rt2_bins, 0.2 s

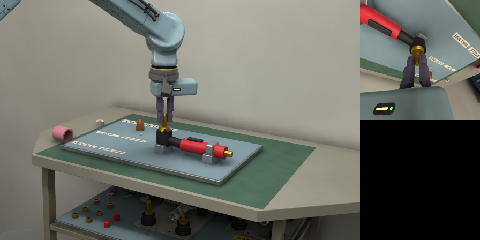R 465 -400 99, 1 0 -100, -71 70 -1, 10. Camera -591 -971 443, 86 43 -28, 45 -89 4

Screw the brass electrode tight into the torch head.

0 130 129 128 128 128 43 255
